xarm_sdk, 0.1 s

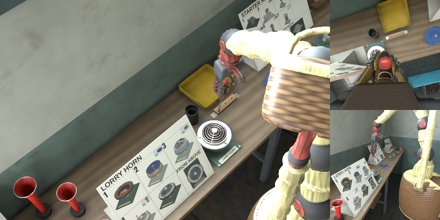R 561 52 290, 11 3 -99, 15 -99 -1, 30. Base. Camera -312 505 1552, 56 -14 -82, -34 -94 -7
arm.set_servo_cartesian([560.6, 51.5, 290.0, -179.5, -6.4, 8.8])
arm.set_gripper_position(194)
base.move(0.0, 0.0, 0.0)

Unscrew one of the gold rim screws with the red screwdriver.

arm.set_servo_cartesian([561.8, 67.2, 276.5, -180.3, -1.5, 18.9])
arm.set_gripper_position(3)
base.move(-0.1, -0.2, 0.0)
